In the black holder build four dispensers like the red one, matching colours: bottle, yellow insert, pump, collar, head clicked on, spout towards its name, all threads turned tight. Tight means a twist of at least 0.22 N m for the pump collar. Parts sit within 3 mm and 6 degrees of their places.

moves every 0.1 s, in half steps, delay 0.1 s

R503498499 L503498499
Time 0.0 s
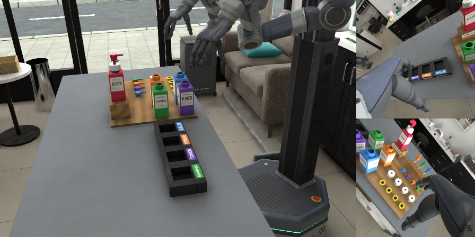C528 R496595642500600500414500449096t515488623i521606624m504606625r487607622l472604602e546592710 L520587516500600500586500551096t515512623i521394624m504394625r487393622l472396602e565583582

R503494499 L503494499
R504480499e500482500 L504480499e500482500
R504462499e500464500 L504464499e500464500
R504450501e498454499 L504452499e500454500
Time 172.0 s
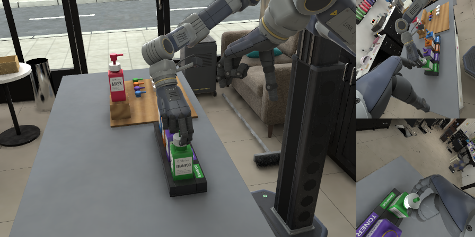C528 R496615446501600499536499407035t515520624i524571626m506571626r490543556l478542551e508567543 L533567412500600500570500429096t515512623i523394624m506394625r490460566l479461560e607556418

R502502504500536500500t501517496i499492498m500491497
R500502504500558500500
R500502504502574498500t502518496i499492498m500490497
R502502504500582498500e504524510
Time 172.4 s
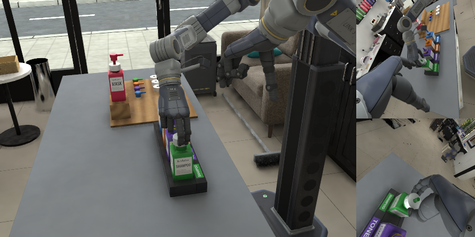C528 R496615446500600499512499401034t515521624i524570625m507571625r490543556l478542551e506571548 L533567412500600500570500429096t515512623i523394624m506394625r490460566l479461560e607556418

R502502502500588500500e520528493
R502502502500592500500
R502500504502592500500
R502500504502590500500
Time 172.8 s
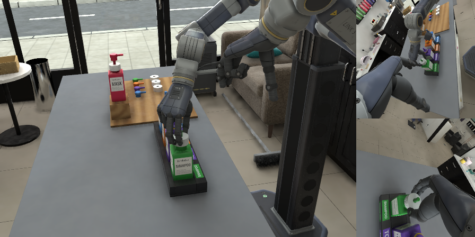C528 R496615446501600499450499413034t515521624i524570625m507571625r490543556l478542551e508575548 L533567412500600500570500429096t515512623i523394624m506394625r490460566l479461560e607556418

R502502504500590500500
R502500504500592500500
R502500504502586500500
R502500504502554500500t503518497
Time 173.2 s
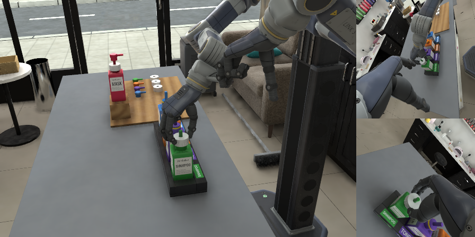C528 R496615446501600498407500464034t515521624i524569625m507570625r490543556l478542551e518571536 L533567412500600500570500429096t515512623i523394624m506394625r490460566l479461560e606556418

hold
Rt503516497i498493499m499491498
Rt503518496
Rt502514497i499494499m500493498
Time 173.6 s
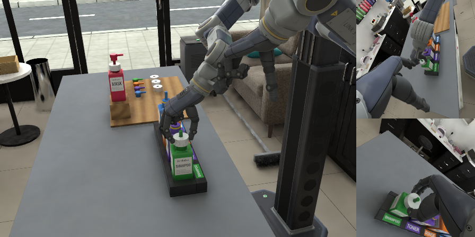C528 R496615446501600499401500487034t515521624i523570625m507570625r490543556l478542551e524567530 L533567412500600500570500429096t515512623i523394624m506394625r490460566l479461560e606556418

R502500502500494500500t500505499i500498499m500498499
R502500502500486500500t499499500i501500500m501501500
R502500504500470500500t499498500i501502500m500502500e471512525
R502500504500452500500t499497500i500503500m500503500
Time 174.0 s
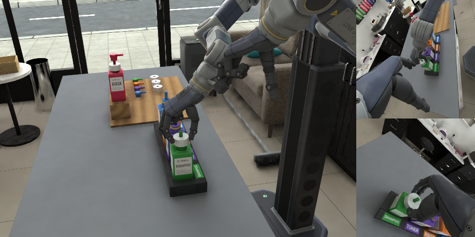C528 R496615446501600499402500482036t516519624i523571625m506571625r490543556l478542551e523568531 L533567412500600500570500429096t515512623i523394624m506394625r490460566l479461560e606556418

R502500504500430500500t499496500i500504500m500504500
R502496502498414500500t499489500i500512500m500512500r500498504l501498502
R502494504498408500500t499492500m500511500r500499504l501498506
R502496504498408500500r500498507l500499504e464510546
